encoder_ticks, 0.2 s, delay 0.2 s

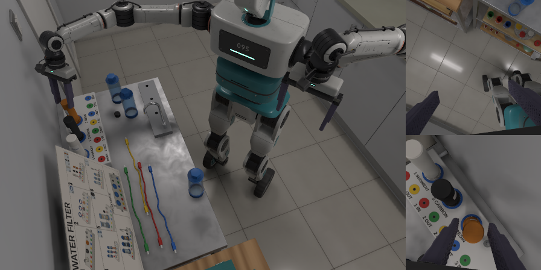R joints 94 59 -88 50 93 -81 -18, 588 -549 1012, 26 5 -96, 15 -99 0, 54. L joints -7 130 39 109 137 -99 39, 325 296 1228, 0 0 -100, 0 -100 0, 128. Torso joints 394. Base. Camera 989 378 1962, -49 -32 -81, -55 84 0
3122,2715,1043,2616,3108,1127,1846,54,1973,3522,2489,3285,3609,916,2496,128,394,0,0,2048

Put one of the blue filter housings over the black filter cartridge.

3181,2818,1038,2845,3091,1035,1927,51,1972,3519,2487,3292,3607,920,2498,128,397,0,0,2048
